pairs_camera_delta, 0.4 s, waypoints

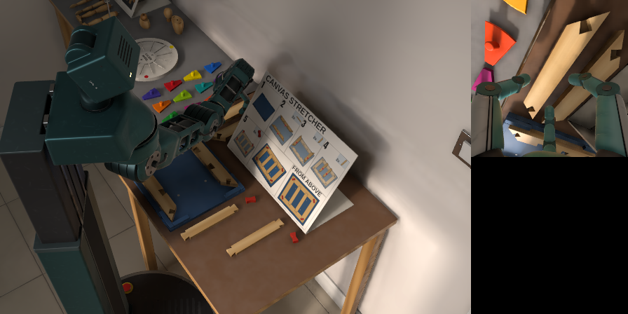R -25 -157 1986, -1 65 76, 59 62 -52, 73, tips 0 -45 153, 39 22 152, -39 22 152. Base. Camera 1457, 0 -64 -76

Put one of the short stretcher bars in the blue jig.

position x=+0 y=+20 z=+22 rotation rx=+0.5 ry=+0.4 rz=-0.3 grip=+1 thumb thumb_x=+0 thumb_y=+0 thumb_z=+0 index index_x=+0 index_y=+0 index_z=+0 middle middle_x=+0 middle_y=+0 middle_z=+0 | base forward=+0 left=+0 turn_left=+0.0
